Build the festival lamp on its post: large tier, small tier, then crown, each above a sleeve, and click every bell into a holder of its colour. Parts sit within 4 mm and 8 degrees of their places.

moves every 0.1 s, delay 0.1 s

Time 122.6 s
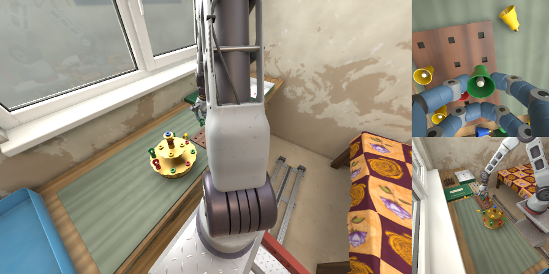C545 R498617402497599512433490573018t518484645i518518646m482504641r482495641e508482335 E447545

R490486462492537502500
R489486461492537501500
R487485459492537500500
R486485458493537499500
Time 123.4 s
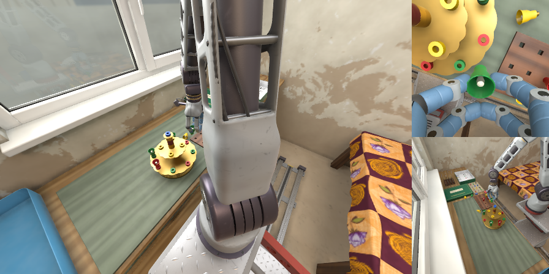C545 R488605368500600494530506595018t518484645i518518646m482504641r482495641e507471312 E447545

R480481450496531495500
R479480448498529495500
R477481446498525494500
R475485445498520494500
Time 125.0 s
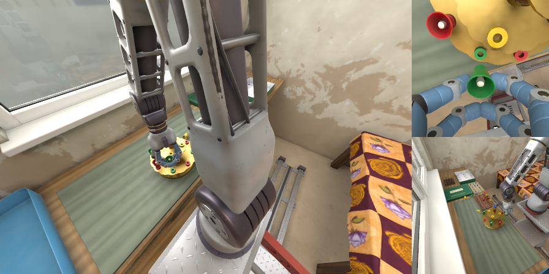C545 R467611328511598482583500556018t518484645i518518646m482504641r482495641e495470301 E447545

R499518502
R499516501
R500513501
R500511500
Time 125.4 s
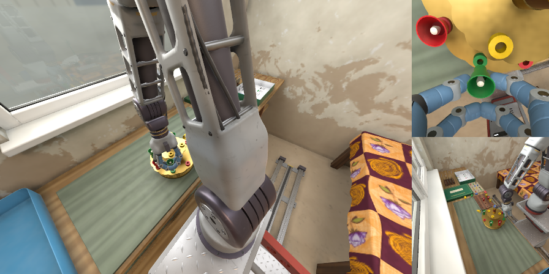C545 R466618328512598482583500556018t518484645i518518646m482504641r482495641e489473307 E447545

R500509500
R499510500
R500508500
R500506500
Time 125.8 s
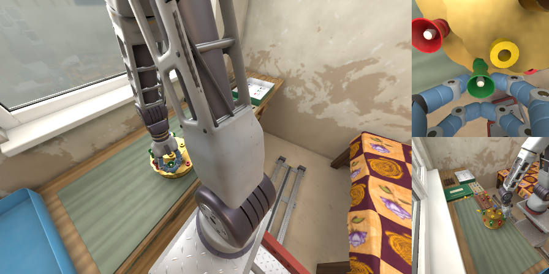C545 R466622328512598482583500556018t518484645i518518646m482504641r482495641e487475310 E447545

hold
hold
hold
R500505500
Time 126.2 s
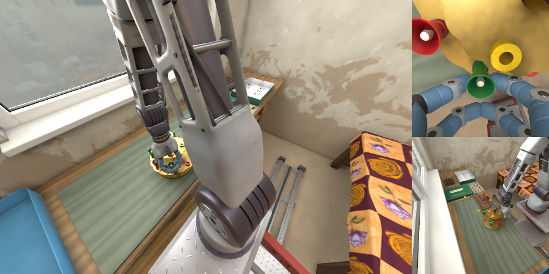C545 R466623328512598482583500556018t518484645i518518646m482504641r482495641e486475311 E447545

R500509500
R500511500
R500510500
R500511500t502537476i499447460m500462468
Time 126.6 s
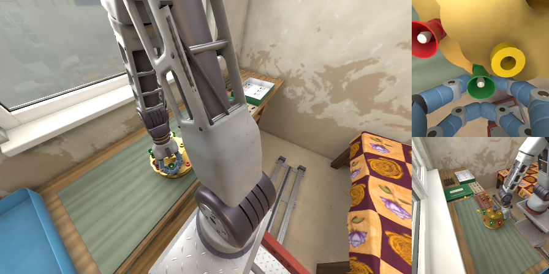C545 R466625328511598483583500556018t517484645i518518645m482504641r482495641e484477313 E447545

R500511500
R500511501
hold
hold
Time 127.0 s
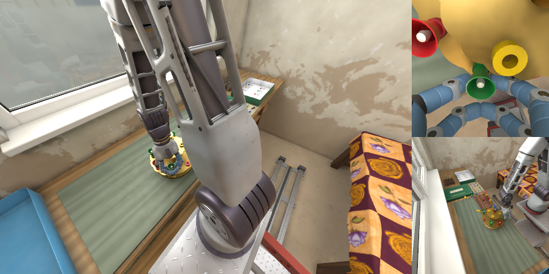C545 R466626328511598484583500556017t518484645i518517645m482504641r482495641e484477313 E447545

R501505502t500521490i500469485m500478486r500522487
R502501502t499500500i500499501m500499500r500501500
R502501501t500500499m500500501r500501500
R501501501t500501500i500501501m500500499r500500499
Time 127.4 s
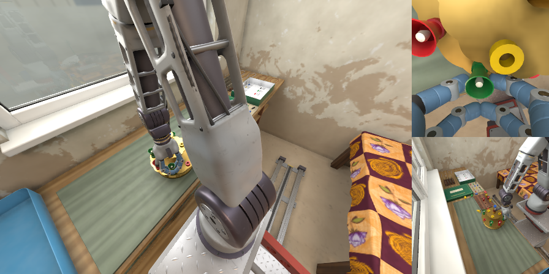C545 R467625328511598483583500556021t518481645i518517645m482506642r482494642e485476312 E447545

Rt501502499i500501499m500500499r500500499
Rt500501499i500501499r500500499
Rt500497499i500505499m500504500r500496500
Rt500492501i500509501m500513503r500486503
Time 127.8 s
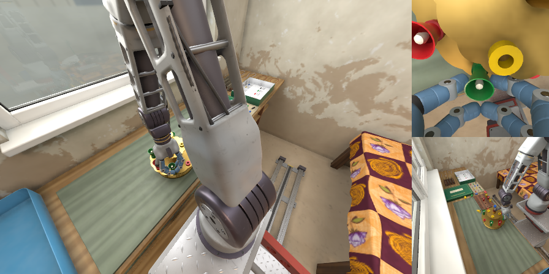C545 R467625329511598482583500556024t518480645i518520645m482507642r482492642e484477313 E447545

Rt500490502m500516504r500484504
Rt500495502i500504501m500515504r500486504
R500499500t500499501r500491502
R500492500t500502500m500505501
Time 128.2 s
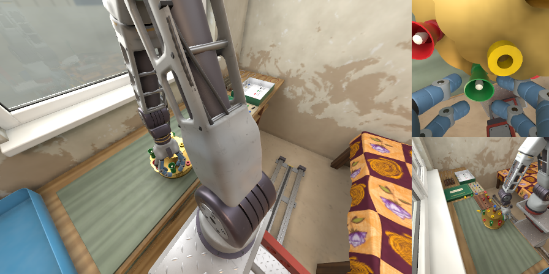C545 R467625329512598482583500556039t518472647i518527646m482524646r482476646e484477313 E447545

R500482500r500497501
R500467500
R502456503m500501500
R513457514
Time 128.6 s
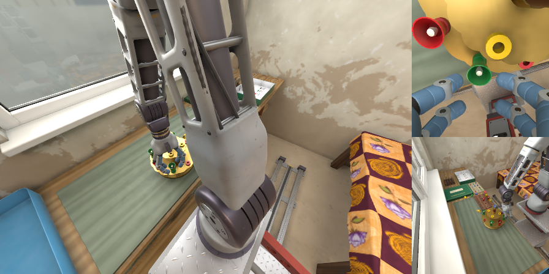C545 R467613329511598483583500556037t518473646i518526646m482526646r482473647e493471303 E447545

R527468528499501500500
R537485539499502499500
R541499543498503499500t500501500i500499500m500499500r500502500
R542509544497504498500t500503499i500496499m500496499r500505498
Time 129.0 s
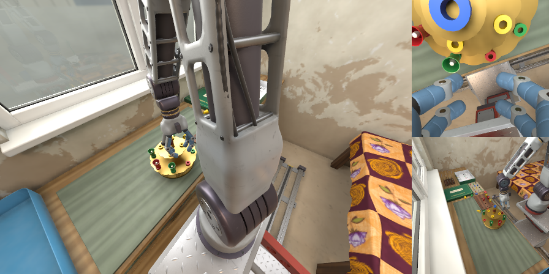C545 R480605343511598481584501554037t518473646i518526646m482526646r482474647e502470304 E447545

R543512544497506498500t500515495i500479493m500478493r500522492
R542513545497508498500t500502500i500498500m500499500r500501500
R542513545496509499500t500509498i500487497m500487496r500513497
R542514545495510499500t500494503i500510504m500510504r500490504
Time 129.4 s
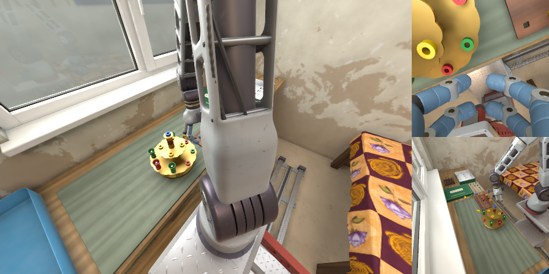C545 R497609361510596474590503544020t518480645i518517644m482517644r482483644e506475320 E447545

R542514545494511499500
R541514545494513498500t500494502m500510503
R541513545493514499500
R541513544492515499500
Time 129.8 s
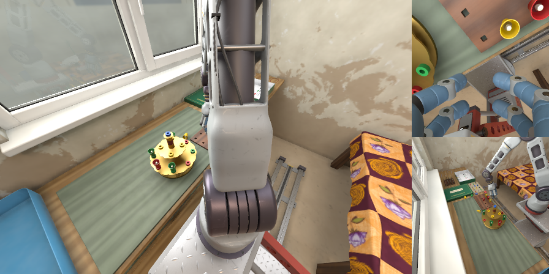C545 R514614379505593464596505527031t518477646i518524647m482523647r482477647e514485339 E447545

R541513545491516500500
R540513544491518501500
R541513544491518502500
R541513544491518502500
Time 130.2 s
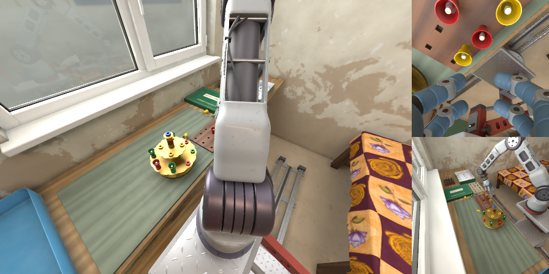C545 R528619395496588453600508505032t518476647i518524647m482524647r482477647e522497353 E447545

R540514545491518503500
R541516544491518503500
R541519543492517504500
R537522540493515504500
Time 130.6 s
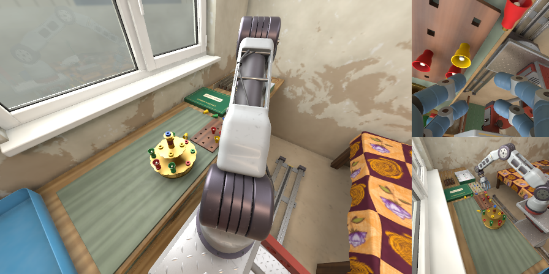C545 R546625415477580444596511476032t518476647i518524647m482524647r482477647e541527371 E447545

R532524535495513504500
R521524523496510503500
R510520511498506502500
R502511504
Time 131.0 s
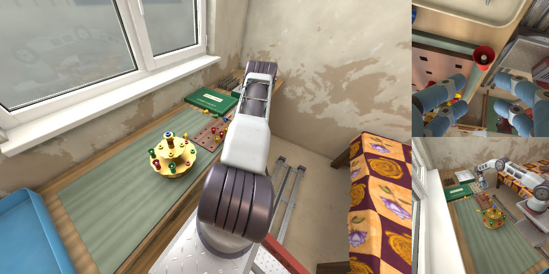C545 R555634425465575443591514461032t518476647i518524647m482524647r482477647e549552377 E447545

hold
R500500501
hold
R500501500500501499500
R499502498500502498500
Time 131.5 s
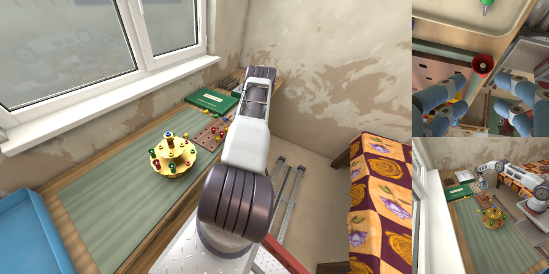C545 R555635425465575444591514461032t518476647i518524647m482524647r482477647e550553377 E447545

R498503496501504495500
R496505495502508491500
R495507494503510489500
R495512493502509490500
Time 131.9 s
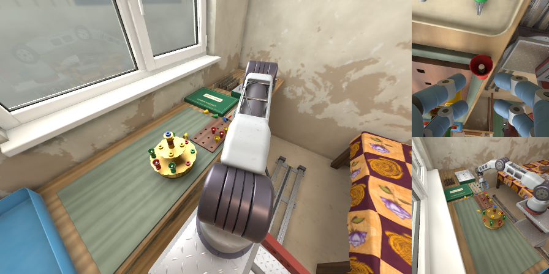C545 R554637424467579448588506454032t518476647i518524647m482524647r482477647e548544376 E447545

R495515493501506493500t500502500i500498500m500498500r500502500
R496515495501503496500t500505500i500495500m500495500r500505500
R498510497
R499505498t500505500i500495500m500495500r500505500
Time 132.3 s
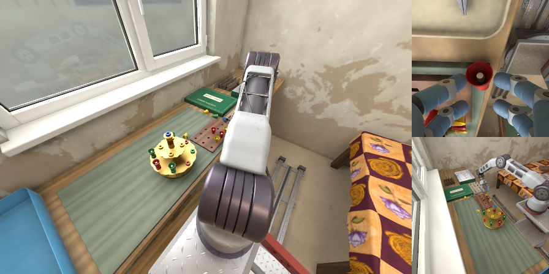C545 R553643421470582452585500447026t518479647i518521647m482522647r482479647e547541375 E447545

Rt500505500i500498500m500495500r500505500
R500501500t500501499i500498499m500498499r500501499
Rt500516493i500475489m500478490r500522490
Rt500530483i500456473m500460474r500539474
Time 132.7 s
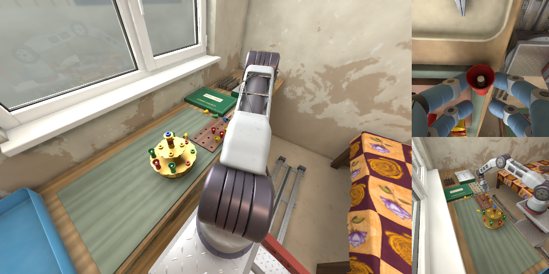C545 R553644421470583452585500447023t518482647i518520647m482517646r482484646e547541375 E447545

R500500500t500538475i500448460m500453463r500546463
Rm500463470r500537470
Rt501538475i500448460m500463470
Ri500448459r500537470
